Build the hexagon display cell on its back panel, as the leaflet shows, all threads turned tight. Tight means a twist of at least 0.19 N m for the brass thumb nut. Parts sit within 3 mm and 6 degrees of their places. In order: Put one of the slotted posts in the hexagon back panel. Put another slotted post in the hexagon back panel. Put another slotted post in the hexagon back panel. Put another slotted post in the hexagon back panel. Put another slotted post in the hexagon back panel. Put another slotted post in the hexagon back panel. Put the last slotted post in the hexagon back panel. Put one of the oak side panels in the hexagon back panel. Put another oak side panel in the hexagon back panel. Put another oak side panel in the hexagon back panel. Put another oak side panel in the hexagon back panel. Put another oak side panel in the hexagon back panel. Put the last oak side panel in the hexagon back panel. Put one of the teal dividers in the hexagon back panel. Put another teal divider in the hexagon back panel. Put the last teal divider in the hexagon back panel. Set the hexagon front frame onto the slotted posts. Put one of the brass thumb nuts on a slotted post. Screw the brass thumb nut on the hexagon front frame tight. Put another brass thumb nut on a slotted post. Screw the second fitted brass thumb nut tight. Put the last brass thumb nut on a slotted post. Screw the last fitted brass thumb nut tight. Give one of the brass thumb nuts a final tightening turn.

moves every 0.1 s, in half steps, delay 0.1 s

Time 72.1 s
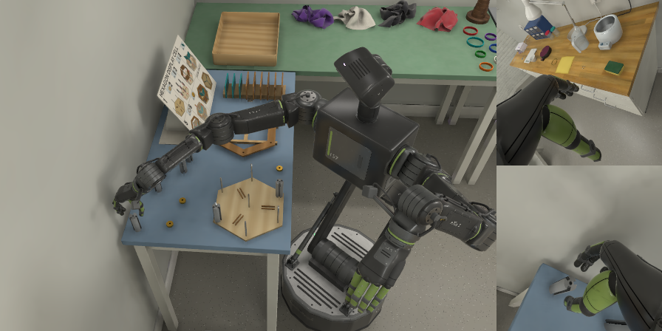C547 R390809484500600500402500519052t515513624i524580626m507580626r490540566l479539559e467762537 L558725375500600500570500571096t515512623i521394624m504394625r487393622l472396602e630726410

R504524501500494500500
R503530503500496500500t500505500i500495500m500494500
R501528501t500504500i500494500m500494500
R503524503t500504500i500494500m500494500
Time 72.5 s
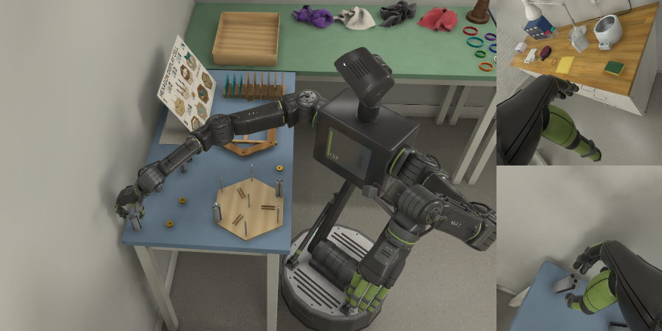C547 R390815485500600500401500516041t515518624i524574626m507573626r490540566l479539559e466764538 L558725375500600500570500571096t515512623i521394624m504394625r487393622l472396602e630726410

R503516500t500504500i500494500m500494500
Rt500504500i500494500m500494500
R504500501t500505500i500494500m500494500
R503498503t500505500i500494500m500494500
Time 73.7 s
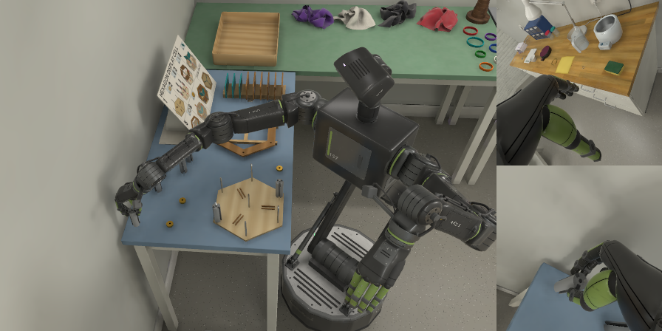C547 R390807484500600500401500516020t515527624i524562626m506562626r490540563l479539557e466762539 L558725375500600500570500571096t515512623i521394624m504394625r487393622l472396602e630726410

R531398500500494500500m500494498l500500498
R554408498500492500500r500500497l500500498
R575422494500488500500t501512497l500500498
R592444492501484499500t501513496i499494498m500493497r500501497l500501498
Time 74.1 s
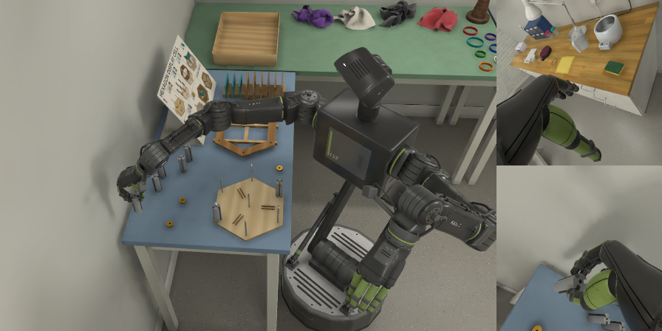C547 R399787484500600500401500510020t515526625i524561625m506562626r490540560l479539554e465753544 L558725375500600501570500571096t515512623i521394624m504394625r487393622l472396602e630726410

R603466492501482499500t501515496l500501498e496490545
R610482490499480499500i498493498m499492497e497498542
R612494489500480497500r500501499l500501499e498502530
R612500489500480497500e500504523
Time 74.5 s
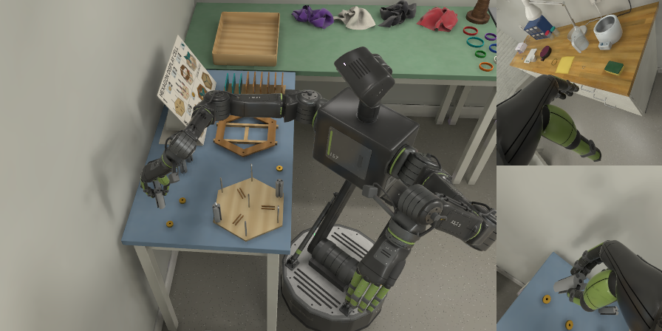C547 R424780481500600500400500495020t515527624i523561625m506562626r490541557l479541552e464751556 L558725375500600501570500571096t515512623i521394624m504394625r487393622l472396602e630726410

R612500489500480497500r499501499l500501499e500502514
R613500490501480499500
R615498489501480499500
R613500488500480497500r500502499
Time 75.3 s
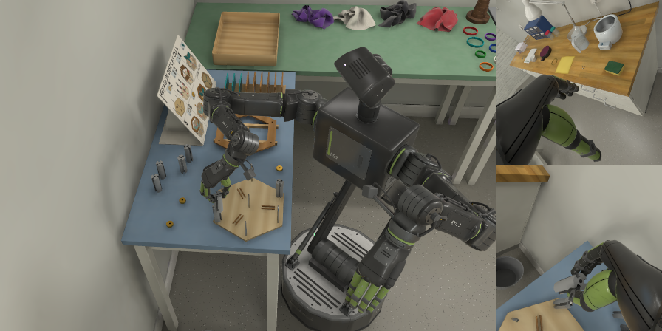C547 R469780477500600500405500468020t515527624i523561625m506561626r490543556l478542551e464749556 L558725374500600501570500571096t515512623i521394624m504394625r487393622l472396602e630726410

R592506492501484499500e509462469
R568514495500488497500e506484475
R544524496500492497500e500502483
R521528499t500512497i499494498m500494498
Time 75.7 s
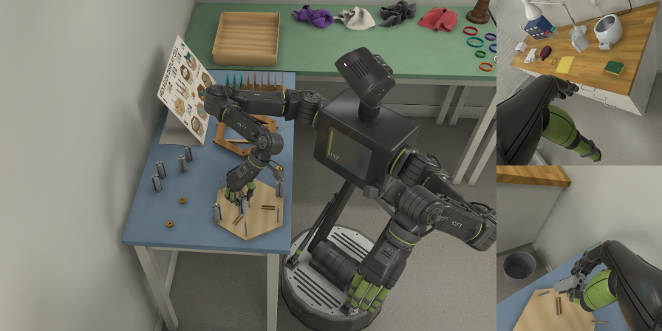C547 R486783475500600501409500458020t515527624i523561625m506561626r490543556l478542551e466741550 L558726374500600501570500571096t515512623i521394624m504394625r487393622l472396602e630726410

R507524502t499510498i500495498m500495498
R501514504
hold
hold
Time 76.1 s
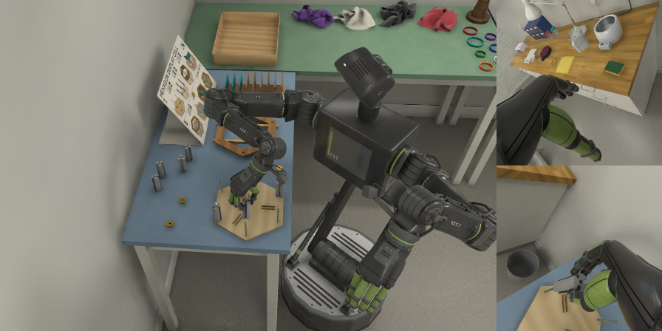C547 R488788475501600501410501457020t514526624i524561625m506562626r490543556l478542551e466743548 L558725374500600501570500571096t515512623i521394624m504394625r487393622l472396602e630726410

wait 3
R499498501
hold
R499498501t501511497
hold
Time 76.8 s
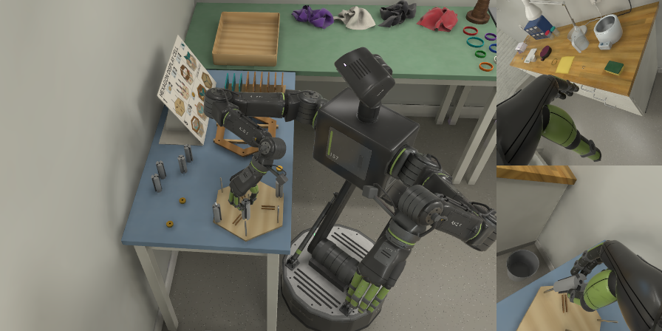C547 R488787475501600501410501457020t514526624i524561625m506562626r490543556l478542551e466743548 L558725374500600501570500571096t515512623i521394624m504394625r487393622l472396602e630726410

R500498503
hold
R500502503
R500508503501500501500
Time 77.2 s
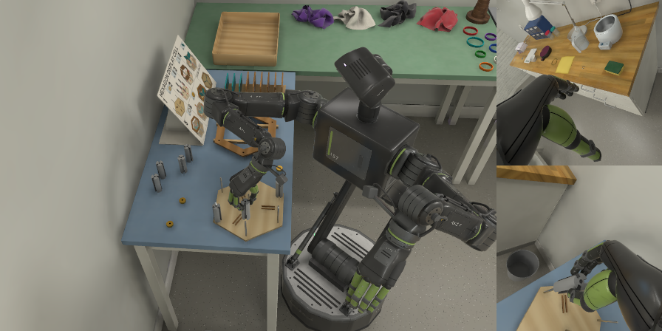C547 R488787475501600501410501457020t514526624i524561625m506562626r490543556l478542551e466743548 L558725374500600501570500571096t515512623i521394624m504394625r487393622l472396602e630726410

R499510501503500500500
R499510501503498500500
R499510501503498500500
R500510503503500500500
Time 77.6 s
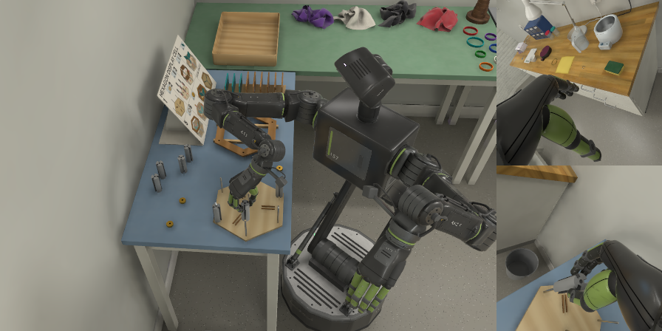C547 R487790475500600503410502457020t514526624i524561625m506562626r490543556l478542551e466744548 L558725374500600501570500571096t515512623i521394624m504394625r487393622l472396602e630726410

R499508501503500500500
R499508501503500500500
R499508501
R499508501501500499500t502511498
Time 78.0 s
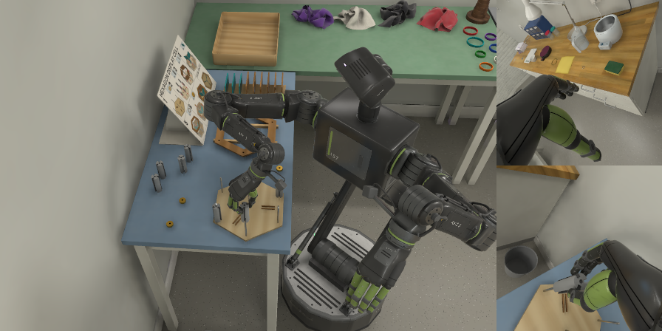C547 R487792475501600505410503457020t514526624i524561625m506562626r490543556l478542551e465745547 L558725374500600500570500571096t515512623i521394624m504394625r487393622l472396602e630726410

R500508503
R501508501
R501508501
R501508501
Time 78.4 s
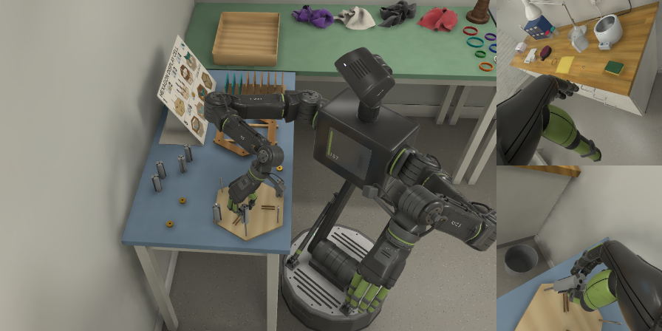C547 R487794475501600506410504457020t515526624i524561625m506562626r490543556l478542551e465746547 L558725374500600500570500571096t515512623i521394624m504394625r487393622l472396602e630726410

R500508503
R500506503
R501504504
hold
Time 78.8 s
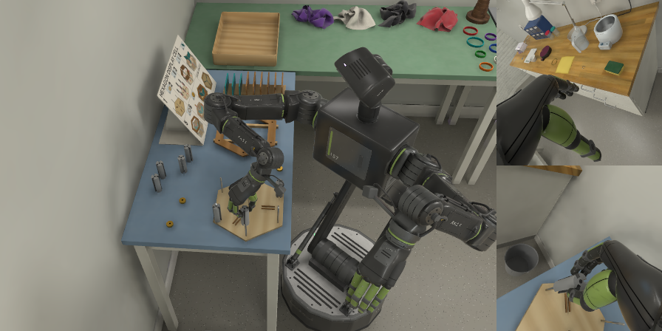C547 R487796475501600506410504457020t515526624i524561625m506562626r490543556l478542551e465748547 L558725374500600501570500571096t515512623i521394624m504394625r487393622l472396602e630726410

hold
hold
R500510503500496500500
R499522501501494499500
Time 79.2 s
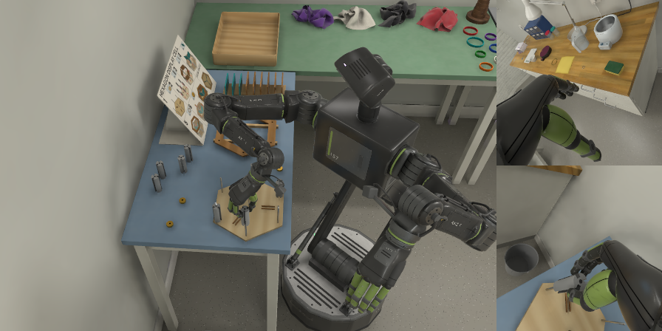C547 R487797475501600506410503456020t515526624i524561625m506562626r490543556l478542551e465748547 L558725374500600501570500571096t515512623i521394624m504394625r487393622l472396602e630726410

R499534501
R500542503
R501548504e499520499
R500548503
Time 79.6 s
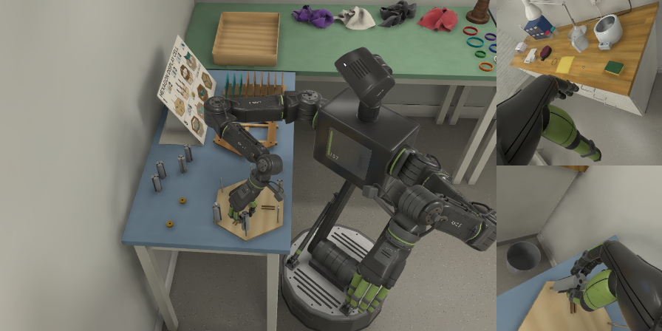C547 R487806475502600507411505454020t515526624i524561625m506562626r490543556l478542551e465752547 L558725374500600501570500571096t515512623i521394624m504394625r487393622l472396602e630726410

R501544501
R501536501
R500526503
R500516503
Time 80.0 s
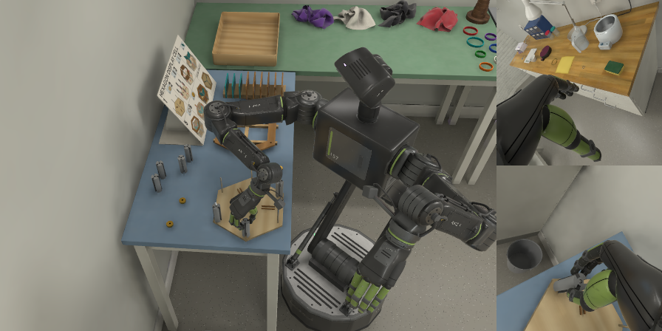C547 R487815475502600507411505454020t515526624i524561625m506562626r490543556l478542551e465756546 L558725374500600501570500571096t515512623i521394624m504394625r487393622l472396602e630726410

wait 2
Rt500512497i498494499m501494498
Rt500510498i499495499m500495498
Rt500503499i500498499m500498499
Rt500499500i501501500m499501500
Rt500497500i500503500m500503500
Rt500495500i500505500m500505500
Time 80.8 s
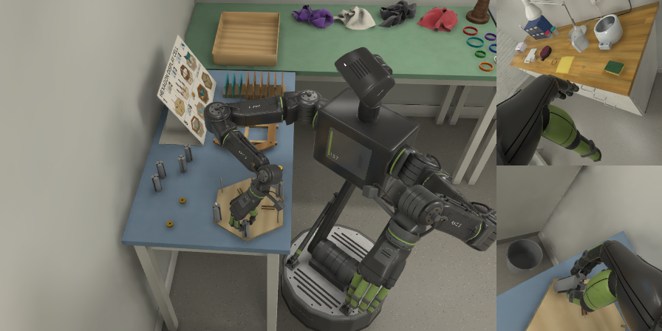C547 R487816475502600507411504454023t515525624i524562625m506563626r490543556l478542551e464758546 L558725374500600501570500571096t515512623i521394624m504394625r487393622l472396602e630726410

Rt500485500i500518500m500519500r500498503l500499504
Rt500490500i500515500m500516500r500496505l500499503
Rr500499505l501498506
Rm500502500r500500503l500499503
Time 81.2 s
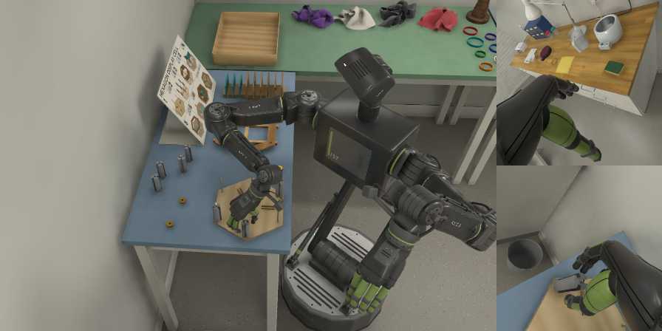C547 R487816475502600507411505454051t515513624i524578625m506579626r490540560l478540554e464758546 L558725374500600501570500571096t515512623i521394624m504394625r487393622l472396602e630726410

Rt500501500r500500502l500500503
R501496501r500500502l500500502
R500478503m500500499r500500502
R499456501500498500500r500500502
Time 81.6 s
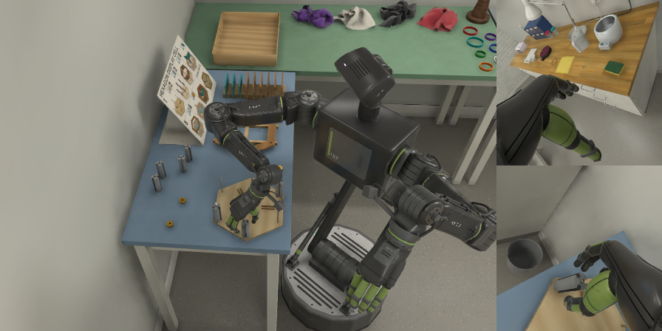C547 R487816475502600507411505454051t515514624i524579625m506580626r490541563l478540558e464757547 L558725374500600500570500571096t515512623i521394624m504394625r487393622l472396602e630726410

R493434501500496500500r500500502l501500501e498466513
R483424500500494500500r500500502e498458521
R456428498497482500500
R431442495496470499500r500499501
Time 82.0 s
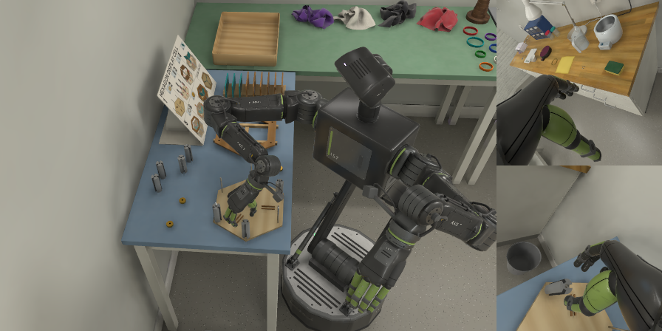C547 R484802474501600506413504450051t515514624i524579625m506580625r490541565l479539559e464750552 L558726374500600501570500571096t515512623i521394624m504394625r487393622l472396602e630726410

R415462493496466499500
R412484493496464499500
R415498493497464500500
R418502493497466500500
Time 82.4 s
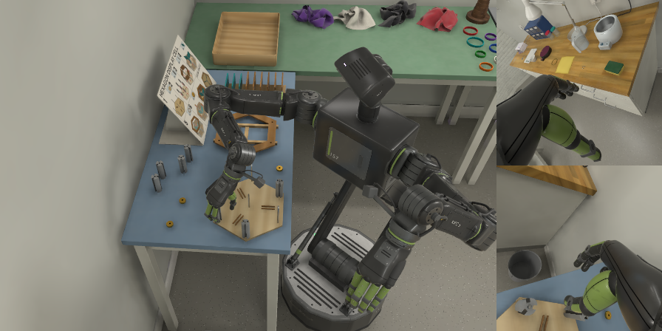C547 R468795472502600504427504432051t515514624i524579625m506580625r490540566l479539559e464750562 L558725375500600500570500571096t515512623i521394624m504394625r487393622l472396602e630726410

R428506495496470501500
R441510496496476501500
R458518497497482500500e500506503
R473522498499488501500
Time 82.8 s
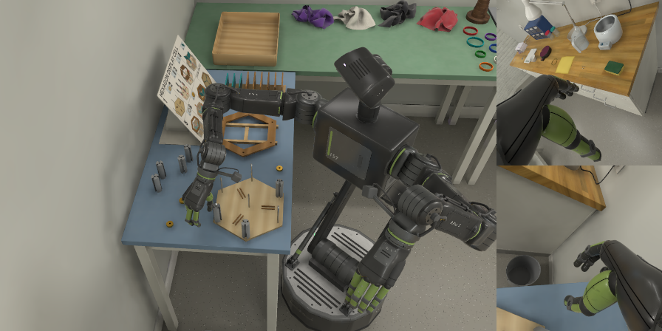C547 R452797470501600502444503417051t515514624i524579625m506580625r490540566l479539559e464754567 L558725375500600500570500571096t515512623i521394624m504394625r487393622l472396602e630726410

R489514500
hold
hold
hold
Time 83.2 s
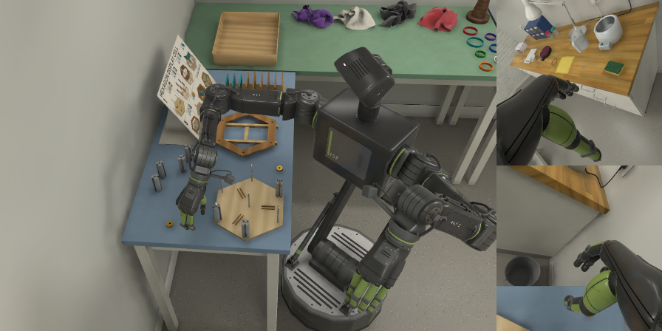C547 R448800470501600502449502414051t515514624i524579625m506580625r490540566l479539559e464754567 L558725375500600500570500571096t515512623i521394624m504394625r487393622l472396602e630726410

hold
hold
R504498501
hold
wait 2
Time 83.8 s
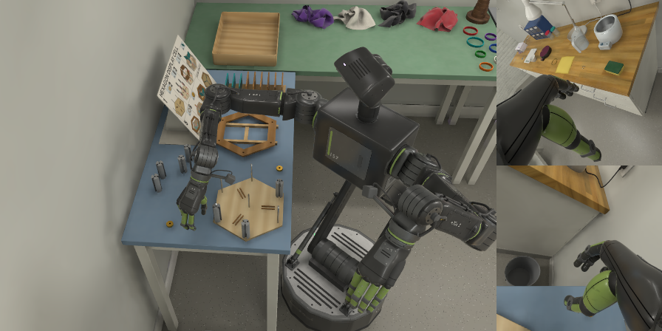C547 R449800470501600502448502414051t515514624i524579625m506580625r490540566l479539559e464754567 L558725375500600500570500571096t515512623i521394624m504394625r487393622l472396602e630726410

B500500497
B500500487
B501499472
B501499458
B501499446
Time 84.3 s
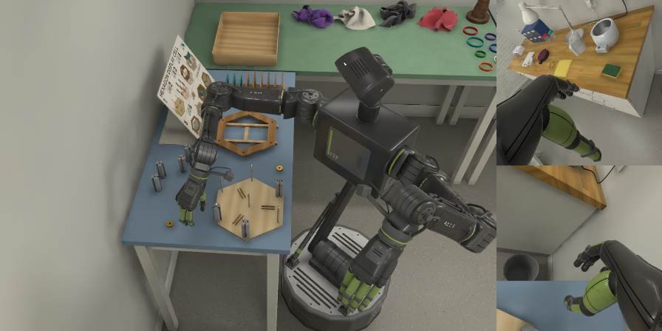C547 R447800475500600502445502417051t515514624i524579625m506580625r490540566l479539559e466754572 L552725376500600501573500568096t515512623i521394624m504394625r487393622l472396602e625726408

B501499437
B502499431
B502499428
B501499429
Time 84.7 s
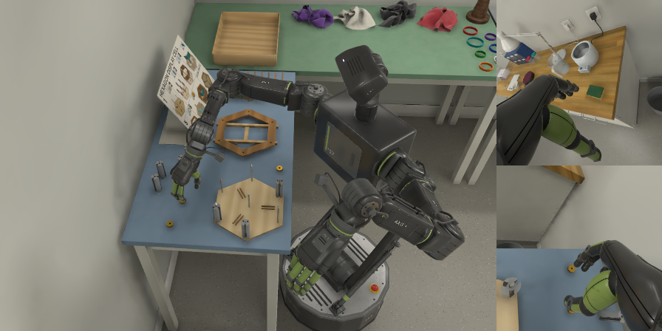C547 R438800503501600502431502428051t515514624i524579625m506580625r490540566l479539559e475754594 L524725385500600501584500554096t515512623i521394624m504394625r487393622l472396602e602726404

B501499432
B501499438
B501499447
B501499459
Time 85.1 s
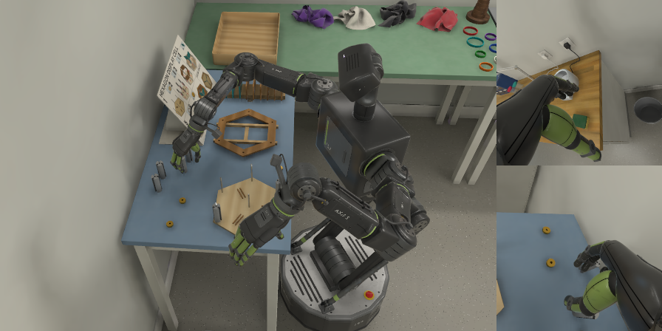C547 R436800537501600501416502446051t515514624i524579625m506580625r490540566l479539559e494754620 L493725404500600500594500533096t515512623i521394624m504394625r487393622l472396602e571726404

B501499473
B500500488
hold
hold
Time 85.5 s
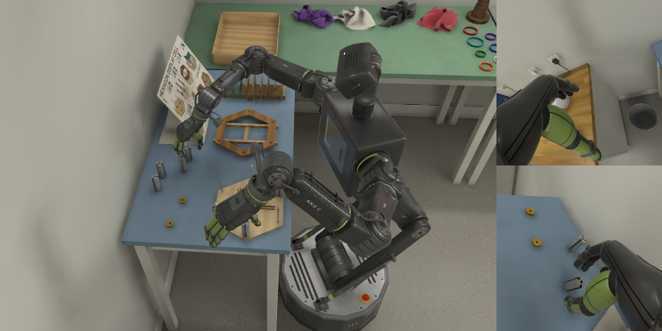C547 R436800548501600501413502452051t515514624i524579625m506580625r490540566l479539559e499754624 L484725411500600500596500527096t515512623i521394624m504394625r487393622l472396602e564726405

hold
hold
hold
R486498508500494500500
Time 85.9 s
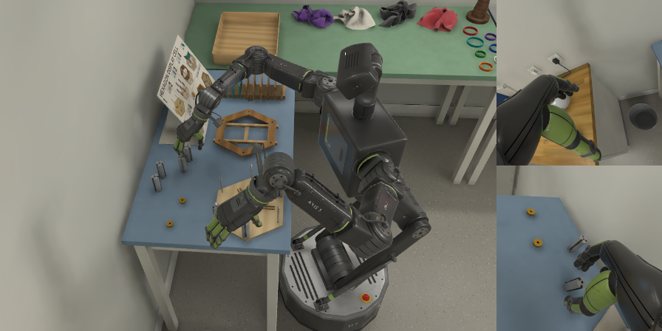C547 R437800547501600501413502451051t515514624i524579625m506580625r490540566l479539559e498754624 L484725410500600500596500527096t515512623i521394624m504394625r487393622l472396602e564726405

R470500515499486501500
R457504522497480500500
R452510525497478500500
R461522521499484501500
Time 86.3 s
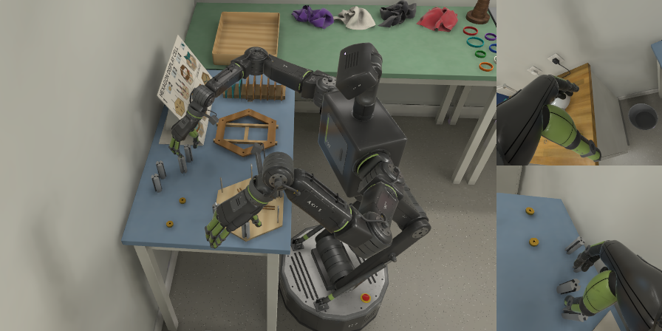C547 R431801550502600501417502444051t515514624i524579625m506580625r490540566l479539559e498755624 L484725410500600500596500527096t515512623i521394624m504394625r487393622l472396602e564726405

R480534511499490501500
R493534504
R500524500
R503512500
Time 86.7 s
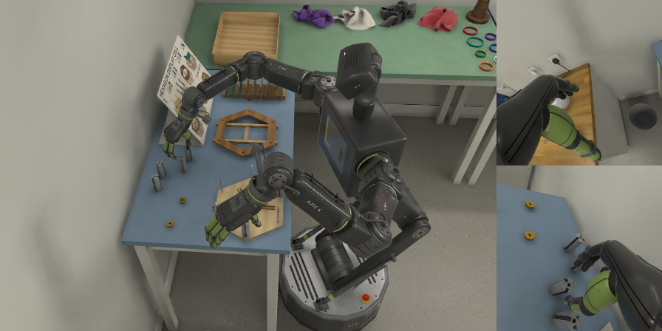C547 R425808553501600500423501436051t515514624i524579625m506580625r490540566l479539559e497759622 L484725410500600500596500527096t515512623i521394624m504394625r487393622l472396602e564726405

hold
hold
hold
R499510504501500501500t500505500i499495500m500496500
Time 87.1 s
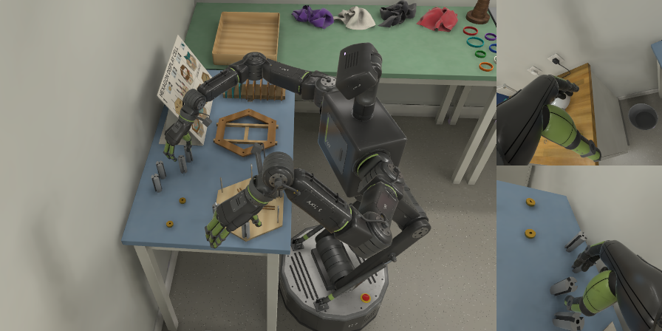C547 R425809553501600500423501437051t515514624i524579625m506580625r490540566l479539559e497760622 L484725410500600500596500527096t515512623i521394624m504394625r487393622l472396602e564726405

R498524507
R501532504t500505500i500495500m500496500
R501530501t500504500i500495500m500496500
R503524500t500504500i500495500m500496500
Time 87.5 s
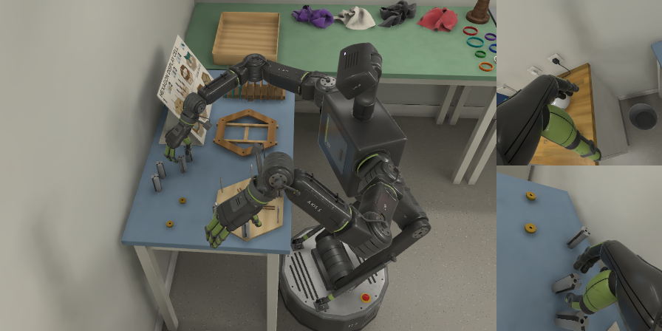C547 R424815553501600500423501437041t515519624i524574625m506576625r490540566l479539559e497762622 L484725410500600500596500527096t515512623i521394624m504394625r487393622l472396602e564726405

R503516500t500504500i500495500m500496500
R503508500t500504500i500495500m500496500
Rt500504500i500495500m500496500
Rt500504500i500495500m500496500
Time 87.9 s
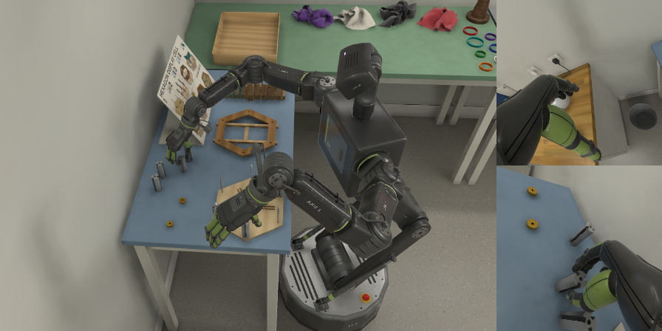C547 R424818553501600500423501437029t515524625i524567625m506570625r490540566l479539559e497763622 L484725410500600500596500527096t515512623i521394624m504394625r487393622l472396602e564726405

Rt500505500i500495500m500496500
Rt500505500i500495500m500496501
R501494501t499500500i500499500m500496501
R501478501i500500499m500495500e500488500
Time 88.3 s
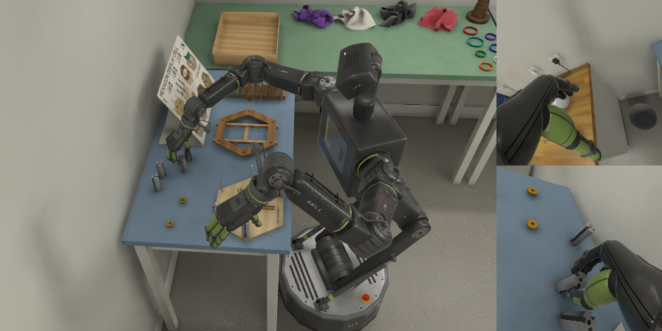C547 R424818553501600500423501437023t515527625i524564626m506566626r490540566l479539559e497763622 L484725410500600500596500527096t515512623i521394624m504394625r487393622l472396602e564726405

R503456500t500500499m500494499e497476500
R503434500t500504499i500498499m500499499
R506420500t501510498i499495500m500498499r500500499
R507402496500498500500t501516497i499493499m500496498r500500497l500500497
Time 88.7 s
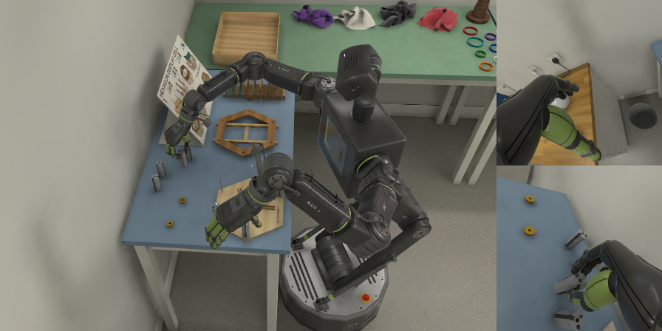C547 R425805553500600500423500437022t515527624i524563625m506563626r490540566l479539559e497758623 L484725410500600500596500527096t515512623i521394624m504394625r487393622l472396602e564726406

R516400490500496500500m500494497
R530402479500492500500t501511498m500495498r500500497
R546412467500488500500t501510497r500500497l501501498
R563430456500484500500l501501498e500470497
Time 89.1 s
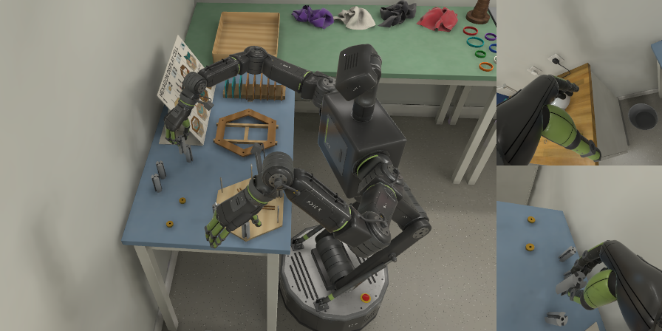C547 R429787550500600500426500433020t515528625i524563626m506563625r490540562l479540556e497753622 L484725410500600500596500527096t515512623i521394624m504394625r487393622l472396602e564726406

R576450449501482499500r500500497l501501498e501474499
R582470443501480499500t501511497r500500497l500500498e500484497
R587488441500478500500t501513497i499493498m500494498l500500498e496490490
R587492438499478499500t501514496i498492497r500501498l500500498
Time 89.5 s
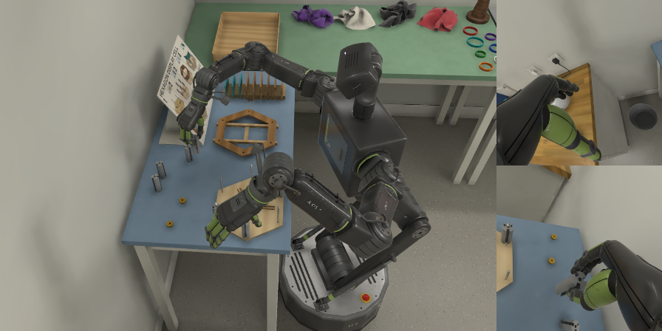C547 R445778539500600501436501423020t515528624i524563626m506563625r490540559l479541553e497747622 L484726410500600500596500527096t515512623i521394624m504394625r487393622l472396602e564726405

R589498439499478499500t502515496m500493497l500501498
R587498441500478500500r500501499
R587498441500478500500t502513497m500494498r499501499
R586498439499478499500t501512497i499493498m500495498
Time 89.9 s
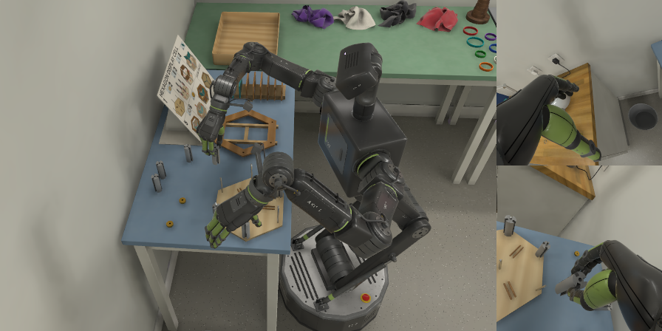C547 R467778523500600501451501413020t515528624i523563625m506563625r490541557l478541551e495746617 L484725410500600500596500527096t515512623i521394624m504394625r487393622l472396602e564726405

R587498441499478499500t501511498i499494499m500496499r500501499e484486463
R587498441501478499500r500501499
R589498439500478500500i499494498r500502499
R589498439499478499500i499493498
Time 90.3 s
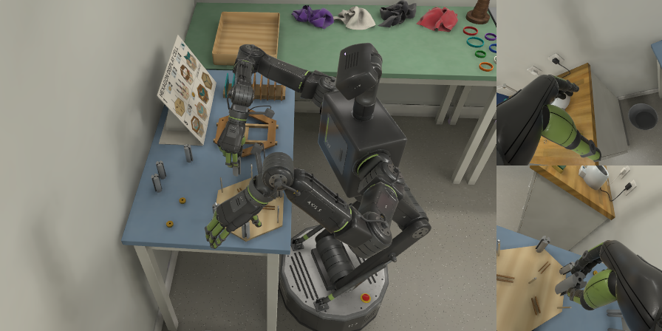C547 R483778512500600501464501407020t515528625i524563626m506563626r490542556l478542551e492743611 L484725410500600500596500527096t515512623i521394624m504394625r487393622l472396602e564726405

R587498441499478499500
R586500442500478500500
R584500443500478500500e487478432
R577502447500480500500
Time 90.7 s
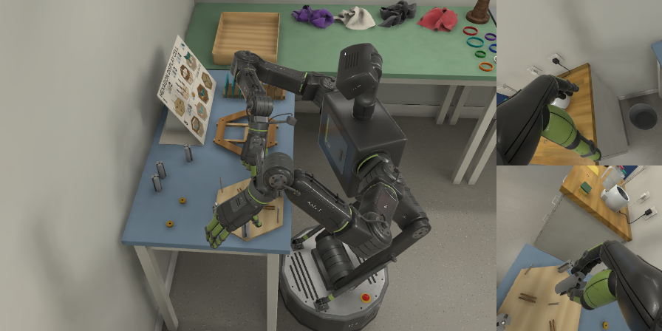C547 R504778497500600501482501402020t515528625i524563626m506563626r490543556l478542551e487739594 L484725410500600500596500527096t515512623i521394624m504394625r487393622l472396602e564726405

R569506456499484499500
R550516468499488499500
R531524481499492499500
R516526493
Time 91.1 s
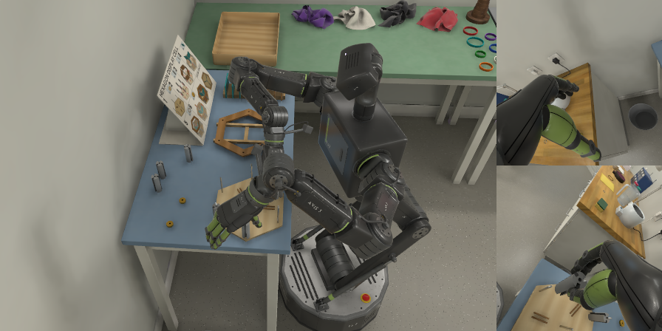C547 R515782489501600502492502400020t515528625i524563626m506563626r490543556l478542551e486739583 L484726410500600501596500527096t515512623i521394624m504394625r487393622l472396602e564726405

R506522500
R501512504499500501500
R503502503
hold
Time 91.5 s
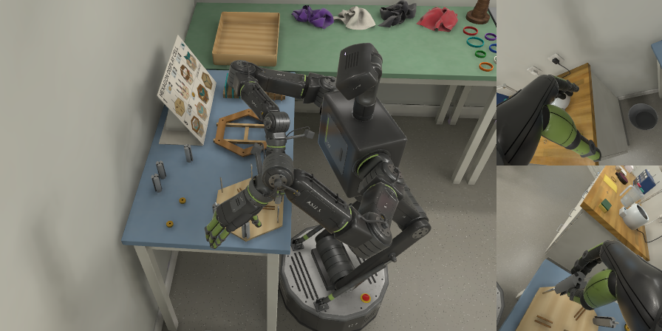C547 R516785489500600501492501400020t515528625i524563626m506563626r490543556l478542551e485741582 L484725410500600500596500527096t515512623i521394624m504394625r487393622l472396602e564726405

hold
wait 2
R500498506
hold
hold
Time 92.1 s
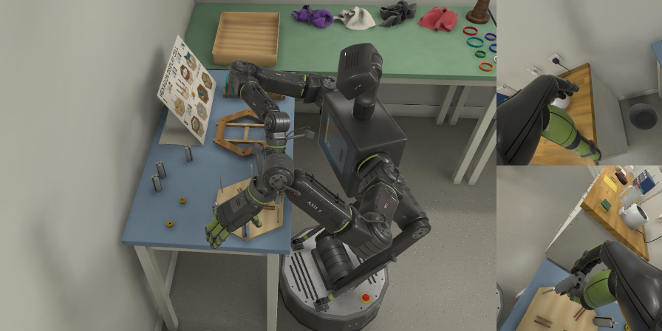C547 R516785489500600501492501400020t515528625i524563626m506563626r490543556l478542551e485741583 L484725410500600501596500527096t515512623i521394624m504394625r487393622l472396602e564726405

R500498503
hold
hold
R501500501
R501504501499500499500
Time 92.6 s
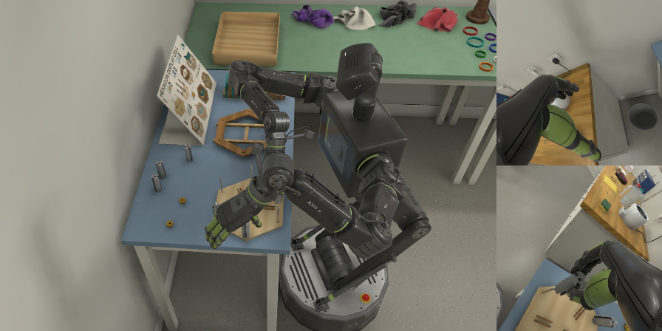C547 R516785489500600501492501400020t515528625i524563626m506563626r490543556l478542551e485741583 L484725410500600500596500527096t515512623i521394624m504394625r487393622l472396602e564726405

R500508503499502496500
R500510503499502496500
R501510501497500497500
R501510501497500497500
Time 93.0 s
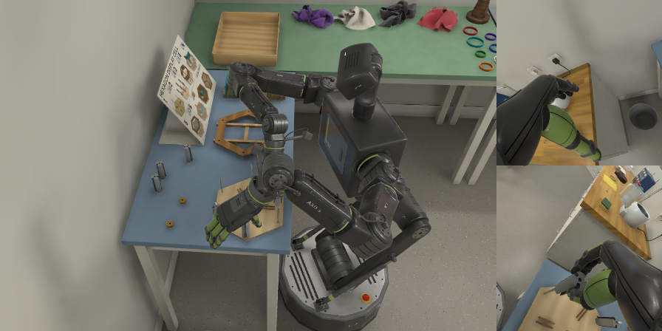C547 R515787489503600500492500400020t515528625i524563626m506563626r490543556l478542551e485743583 L484725410500600500596500527096t515512623i521394624m504394625r487393622l472396602e564726405

R500510503
R500508503497502497500
R501506501
R501506501500500497500
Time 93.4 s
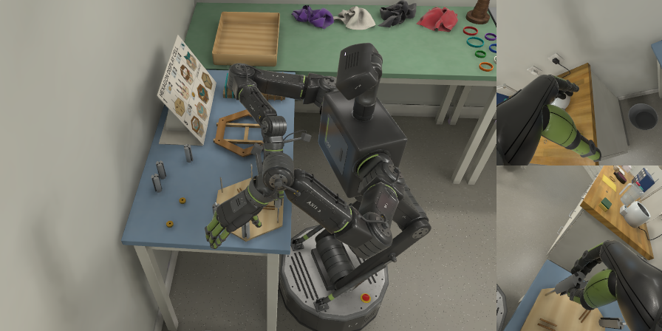C547 R515790488505600498491499400020t515528625i524563626m506563626r490543556l478542551e485745584 L484725410500600500596500527096t515512623i521394624m504394625r487393622l472396602e564726405

R501508501
R501508504
R501508504
R500508503
